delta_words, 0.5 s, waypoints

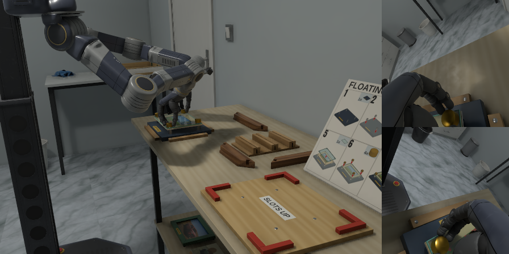R -105 399 1423, 0 100 0, -83 0 56, 24, tips 14 27 124, 24 66 125, 6 66 125, -10 41 59, -22 41 53. L -51 398 1635, 0 100 0, 62 0 -78, 24, tips 16 -28 123, 24 -66 126, 5 -67 126, -10 -42 56, -22 -42 51. Base. Camera 463, -1 28 96, 100 5 0

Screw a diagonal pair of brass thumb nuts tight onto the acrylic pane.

R down 3 cw 13 close 19t502513497i499494499m500494499r500499505l501498506 L down 1 cw 13 close 15t500488497i499509498m501508497r500502507l501503507 B500500500
